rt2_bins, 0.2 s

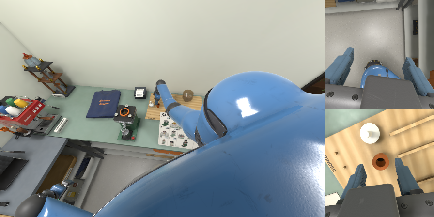R 635 -407 901, 14 10 -99, 56 -83 0, 56. L 376 387 1001, 29 18 -94, 50 -86 -1, 94. Base. Head -38 55. Camera 87 -44 1711, 45 -35 -82, -62 -79 0

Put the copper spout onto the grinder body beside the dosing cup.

0 128 128 122 128 128 128 103 128 128 123 128 128 128 0 128 128 128 128 128
